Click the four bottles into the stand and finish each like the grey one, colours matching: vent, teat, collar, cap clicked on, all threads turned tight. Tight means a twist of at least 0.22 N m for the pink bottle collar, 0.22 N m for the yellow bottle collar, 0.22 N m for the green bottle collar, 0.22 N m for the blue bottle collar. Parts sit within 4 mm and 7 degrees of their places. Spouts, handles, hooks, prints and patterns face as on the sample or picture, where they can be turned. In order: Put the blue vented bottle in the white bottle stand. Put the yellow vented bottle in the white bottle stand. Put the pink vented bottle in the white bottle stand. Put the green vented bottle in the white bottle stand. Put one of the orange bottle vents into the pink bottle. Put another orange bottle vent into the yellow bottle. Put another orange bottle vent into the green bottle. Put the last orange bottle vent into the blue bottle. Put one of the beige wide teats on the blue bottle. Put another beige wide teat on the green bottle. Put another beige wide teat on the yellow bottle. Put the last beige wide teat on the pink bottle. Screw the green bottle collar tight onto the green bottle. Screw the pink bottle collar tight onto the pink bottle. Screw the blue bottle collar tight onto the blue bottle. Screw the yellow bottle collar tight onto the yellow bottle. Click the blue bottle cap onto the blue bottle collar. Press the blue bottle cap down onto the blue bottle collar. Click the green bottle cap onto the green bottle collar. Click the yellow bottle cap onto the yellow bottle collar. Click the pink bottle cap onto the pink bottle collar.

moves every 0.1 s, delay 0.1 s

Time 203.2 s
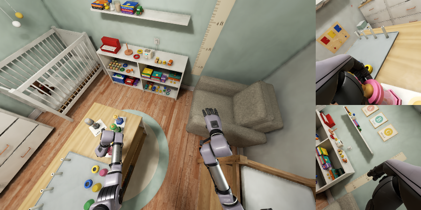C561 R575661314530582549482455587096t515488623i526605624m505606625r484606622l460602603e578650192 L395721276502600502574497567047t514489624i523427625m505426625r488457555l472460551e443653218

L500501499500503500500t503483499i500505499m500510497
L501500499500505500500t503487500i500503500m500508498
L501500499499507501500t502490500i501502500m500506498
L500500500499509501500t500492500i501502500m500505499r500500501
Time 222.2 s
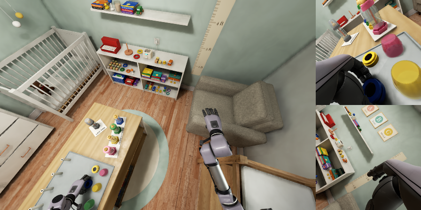C561 R575661314530582549482455587096t515488623i526605624m505606625r484606622l460602603e578650192 L362750219500600500503500400053t515488625i524419626m505421625r489460566l473462559e396635168

Lt500496500i500505500m500505500
Lt500501500i500502500m500499500
Lt500494499i500502499m500502499r500500499l500500499
Lt501486498i500505499m500505498r500500497l500500497
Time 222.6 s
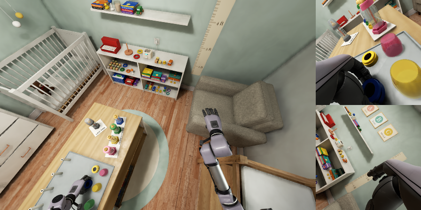C561 R575661314530582549482455587096t515488623i526605624m505606625r484606622l460602603e578650192 L361750218500600500503500400050t515488625i523422626m505423626r489460566l473462559e396635168

Lt501481497i499508499m500509498
L500498501r500500497
L499490505t501482498i499510499m500510498r500500497l500500498
L497480511l500500498
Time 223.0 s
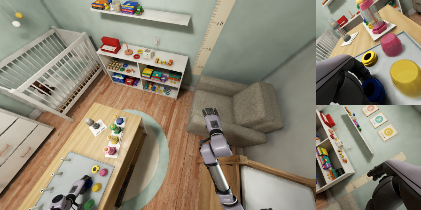C561 R575661314530582549482455587096t515488623i526605624m505606625r484606622l460602603e578650192 L362750219500600500503500400047t515485624i523422625m505424625r489460563l473462557e396634167

L495476523r500500497l500500498
L494476535t502482497l500500498
L493477543r500499497l500499498
L492478543
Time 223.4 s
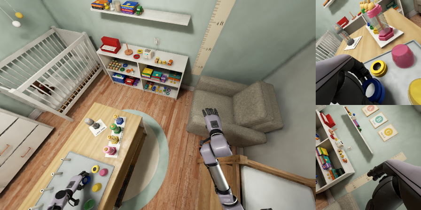C561 R575661314530582549482455587096t515488623i526605624m505606625r484606622l460602603e578650192 L360741228500600500503500400047t515486625i523423625m505424625r489460560l473462554e394632164

L492478544
L492479541r500499498l500499498
L493482534
L495486524
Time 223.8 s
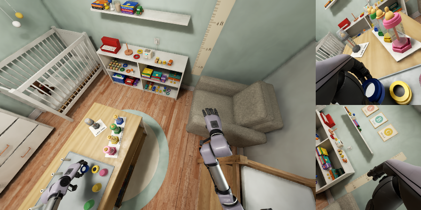C561 R575661314530582549482455587096t515488623i526605624m505606625r484606622l460602603e578650192 L356731248500600499503499400047t515486624i523423625m505424625r488458557l473461552e393634172

L498492513
hold
hold
hold
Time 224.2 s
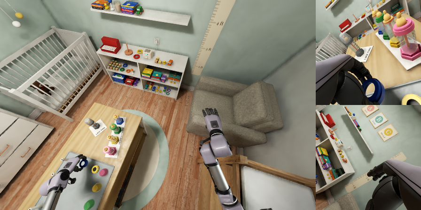C561 R575661314530582549482455587096t515488623i526605624m505606625r484606622l460602603e578650192 L355728253500600500503500400047t515486624i523423625m505424625r488458556l472461551e393634174

hold
hold
hold
L500501499
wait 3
B502499500
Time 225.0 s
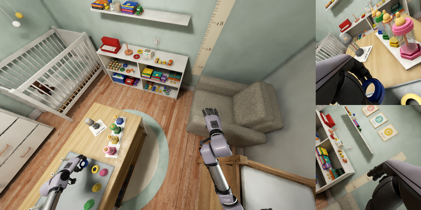C561 R575661314530582549482455587096t515488623i526605624m505606625r484606622l460602603e578650192 L355728253500600500503500400047t515486624i523423625m505424625r488458556l472461551e393634174

B507496502
B514490504
B522485506
B530481508
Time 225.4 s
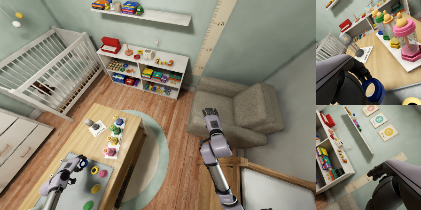C561 R584661317529582549480455587096t515488623i526605624m505606625r484606622l460602603e591649195 L366728251500600500505500400047t515486624i523423625m505424625r488458556l472461551e405634173

B536477510
B542472511
B547469512
B552466514
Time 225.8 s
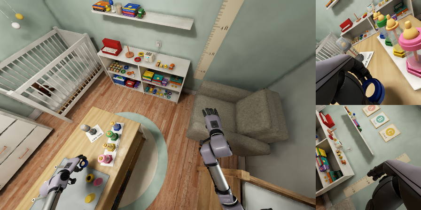C561 R582660315529582549481455587096t515488623i526605624m505606625r484606622l460602603e587649194 L363727251500600500504500400047t515486624i523423625m505424625r488458556l472461551e401633173

B556464515
B558463515
B560462516
B560462516
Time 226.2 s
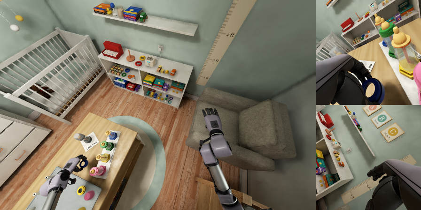C561 R578659319529582549480455587096t515488623i526605624m505606625r484606622l460602603e584648197 L360726252500600500505500400047t515486624i523423625m505424625r488458556l472461551e399632174

B559462516
B557462516
B555464515
B551467513
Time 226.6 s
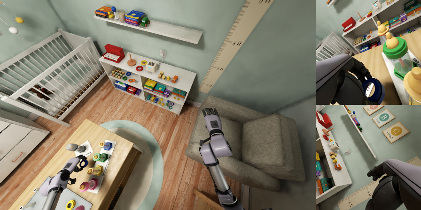C561 R582658319529582549481455587096t515488623i526605624m505606625r484606622l460602603e587647196 L364726255500600500504500400047t515486624i523423625m505424625r488458556l472461551e402632176

B546470512
B541473511
B536477510
B530481508
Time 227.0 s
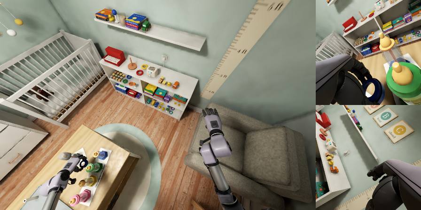C561 R579659315529582549481455587096t515488623i526605624m505606625r484606622l460602603e584648193 L360726251500600500504500400047t515486624i523423625m505424625r488458556l472461551e399632172

B522486506
B514490504
B506496502
hold
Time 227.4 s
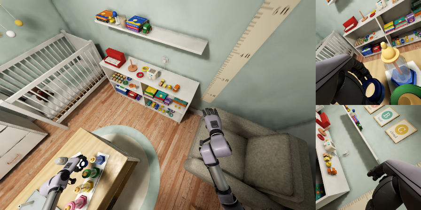C561 R580658313529582549481455587096t515488623i526605624m505606625r484606622l460602603e585647191 L361725250500600500504500400047t515486624i523423625m505424625r488458556l472461551e399631171

hold
hold
hold
hold
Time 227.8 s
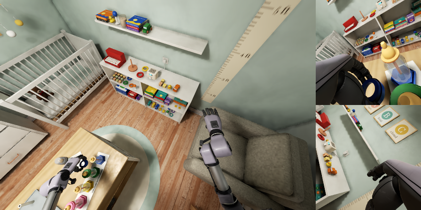C561 R580658313529582549481455587096t515488623i526605624m505606625r484606622l460602603e585647191 L361725250500600500504500400047t515486624i523423625m505424625r488458556l472461551e399631171

L502494507500496500500
L504488515500490500500
L505485518500480500500
L504486517500472500500
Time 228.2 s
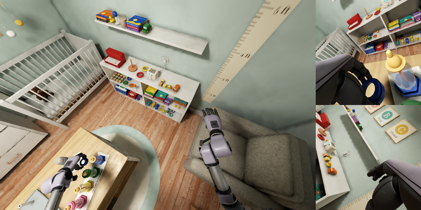C561 R580658313529582549481455587096t515488623i526605624m505606625r484606622l460602603e585647191 L362721255500600499519499402047t515486624i523423625m505424625r488458556l472461551e402633170

L505486517500467500500
L505484517500466501500
L506483515501466501500
L508483514501465500500
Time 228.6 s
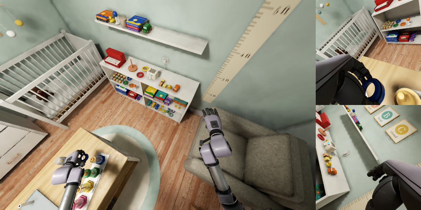C561 R577660313530582549482455587096t515488623i526605624m505606625r484606622l460602603e581649191 L361716263500600499562499422047t515486624i523423625m505424625r488458556l472461551e407642173

L509483512500465500500
L510482509500466501500
L512482505500466501500
L514483503499465500500
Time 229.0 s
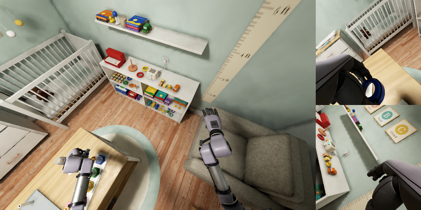C561 R577660313530582549482455587096t515488623i526605624m505606625r484606622l460602603e581649191 L364709266500600500590500457047t515486624i523423625m505424625r488458556l472461551e414647179

L515484499499465499500
L516486494499465499500
L516490489499465500500
L516493488499466500500
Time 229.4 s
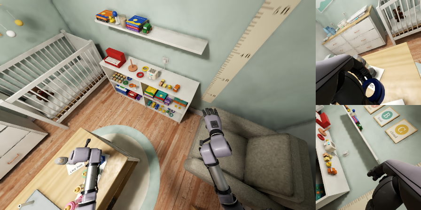C561 R580658313530582549481455587096t515488623i526605624m505606625r484606622l460602603e585647191 L375701263500600500599500514047t515486624i523423625m505424625r488458556l472461551e429650189

L516498486499466499500
L514504485499467499500
L510509488499471500500
L506511493499477500500
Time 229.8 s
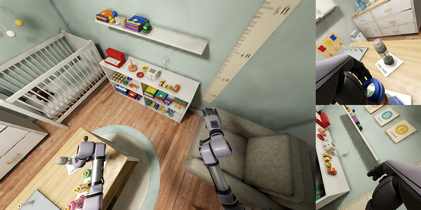C561 R577660313530582549482455587096t515488623i526605624m505606625r484606622l460602603e581649191 L377703259500600501582500557047t515486624i523423625m505424625r488458556l472461551e429653197

L502508497499487499500
hold
hold
hold
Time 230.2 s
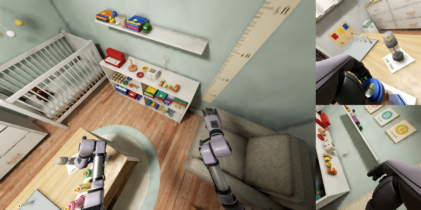C561 R577660313530582549482455587096t515488623i526605624m505606625r484606622l460602603e581649191 L378705258500600500575500566047t515486624i523423625m505424625r488458556l472461551e429653200

L500512500
L499524499501501500500
L500526499
L500522499t503482497r500499500l500499500
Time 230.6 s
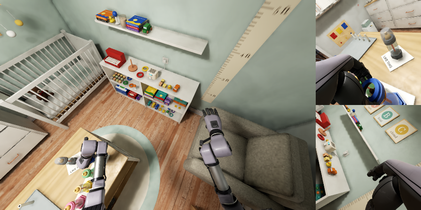C561 R577660313530582549482455587096t515488623i526605624m505606625r484606622l460602603e581649191 L377713257500600500575499566047t515486624i523423625m505424625r488458556l472461551e430653200

L500518501
L500515500
L500508500
hold
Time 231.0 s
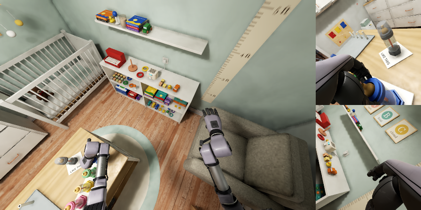C561 R577660313530582549482455587096t515488623i526605624m505606625r484606622l460602603e581649191 L377719258500600500575499566047t516486624i523423625m505425625r488457556l472460551e431653202

hold
L500500500500502500500t500484498i500508499m500507499
L501500500500504500500t500488498i500506499m500505499
L501501500500506500500t500491499i500505499m500504499
L500501500500509500500t499493499i500504499m500503499
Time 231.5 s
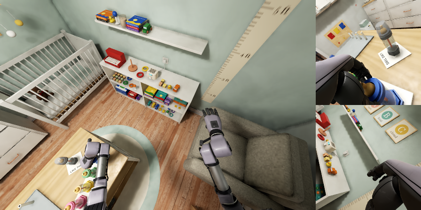C561 R577660313530582549482455587096t515488623i526605624m505606625r484606622l460602603e581649191 L377719258500600500577500564047t516486624i523423625m505424625r488457556l472460551e431653201

L500500500500513500500t499494500i500504500m500502500r500501501l500500501
L500500500501518500500t499495500i500503500r500501502l500501502
L500501500501523500500t499496500r500501503
L500501500500527500500r500501503l500501503
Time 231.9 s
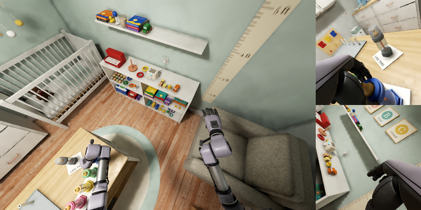C561 R580658313529582549481455587096t515488623i526605624m505606625r484606622l460602603e585647191 L381717256500600500587500548048t516486625i523422625m505423626r488458557l472460552e436652195

L500501500500537500500t500497500i500503500m500502500r500501503
L500501500501546500500r500501503l500501502
L500501500501550500500l500501502
L500501501501551500500r500500502
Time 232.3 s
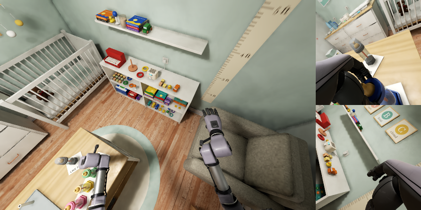C561 R580658313529582549481455587096t515488623i526605624m505606625r484606622l460602603e585647191 L380717257500600500600500498049t516487625i523422626m505423626r489459561l473461555e435651181

L500501501501550500500t499497500i500502500
L500501501501550500500
L501501501501549499500l500500501
L500501501501548499500
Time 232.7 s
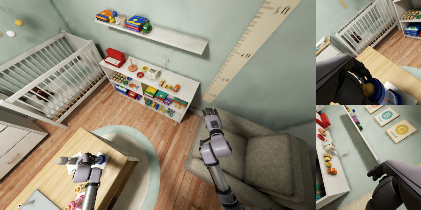C561 R580658313529582549481455587096t515488623i526605624m505606625r484606622l460602603e585647191 L380718257500600500572500431049t515487625i523422626m505424626r489459563l473462556e426645167

L500501501501545500500t501497500
L501500500500544500500
L501501500500544500500r500501501
L501501500500544499500
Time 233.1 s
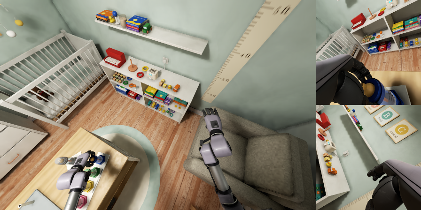C561 R580658313529582549481455587096t515488623i526605624m505606625r484606622l460602603e585647191 L380718257500600500513500401049t515487625i523422626m505424626r489459563l473462557e410637164

L501501500499545499500
L501500500499548500500
L502500500500550499500
L502500500500551499500
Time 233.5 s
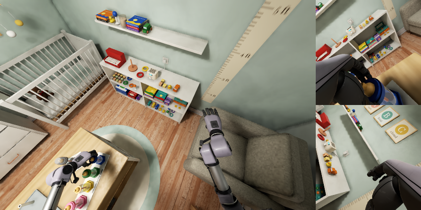C561 R580658313529582549481455587096t515488623i526605624m505606625r484606622l460602603e585647191 L381718257499600500449500414049t516487625i523422626m505424626r489460564l473462557e399632174

L502500500499552499500
L502500500499552500500
L502500500499553500500
L502500499498552500500
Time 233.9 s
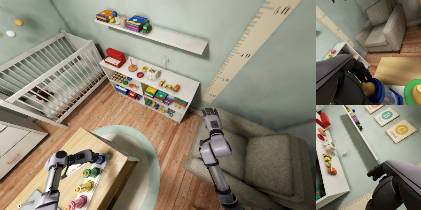C561 R580658313530582549481455587096t515488623i526605624m505606625r484606622l460602603e584647191 L381718257500600502402500480049t516487625i523422626m505424626r489460564l473462557e401637200

L502500499498552501500
L501500499498551501500
L501500499498549501500
L501500499498541501500
